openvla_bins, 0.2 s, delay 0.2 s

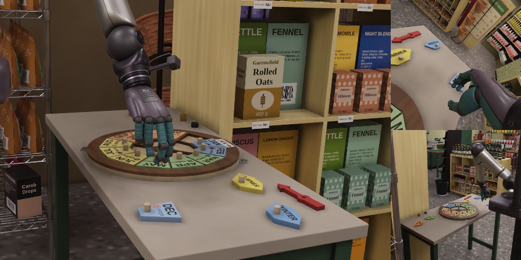R -80 48 1146, -4 96 26, 52 24 -82, 31, tips 15 24 124, 24 70 125, 6 70 126, -10 40 66, -21 40 59. Base. Camera 437, 5 -96 -26

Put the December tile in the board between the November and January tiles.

127 145 109 127 154 134 84 128 128 128 128 128 128 128 128 128 128 128 128 128 128 128 128 128 128
